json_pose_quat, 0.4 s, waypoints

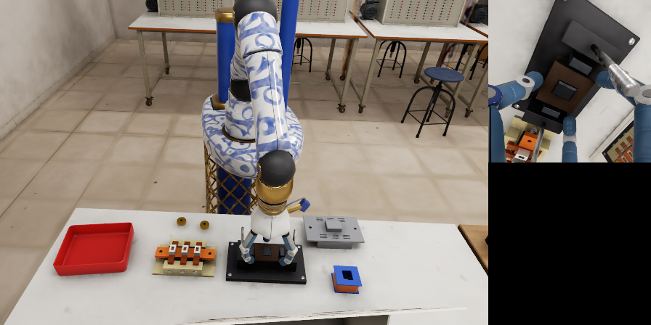R 523 -36 58, -1 0 -100, 97 -22 -1, 69, tips 0 -43 147, 37 21 147, -37 21 147. Base. Camera 1026 -203 703, -79 16 -59, 18 98 3
{"arm": {"position": [0.523, -0.036, 0.058], "rotation": [0.004, -0.782, -0.623, 0.004], "gripper": 0.069, "thumb": [0.000, -0.043, 0.147], "index": [0.037, 0.021, 0.147], "middle": [-0.037, 0.021, 0.147]}, "base": [0.000, 0.000, 0.000]}

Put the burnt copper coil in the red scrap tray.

{"arm": {"position": [0.523, -0.036, 0.049], "rotation": [0.003, -0.782, -0.623, 0.003], "gripper": 0.046, "thumb": [0.000, -0.026, 0.143], "index": [0.018, 0.010, 0.141], "middle": [-0.017, 0.011, 0.141]}}
